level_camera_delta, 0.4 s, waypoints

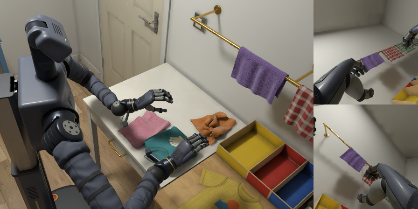R 229 1031 858, 81 31 49, 24 -95 20, 52, tips 15 13 125, 21 80 125, 4 81 125, -12 81 122, -27 83 109. L 104 1031 1077, 95 31 5, -31 95 3, 51, tips 15 -14 124, 21 -80 126, 4 -80 125, -13 -80 121, -28 -82 109. Base. Camera 2095, 4 69 72, 100 -6 0

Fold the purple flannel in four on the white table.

R502501501500500500501t500499500i500500500m500500500r500500500 L503501500500500500501t500500500i500500500m500500500r500500500l500500500 B602500500
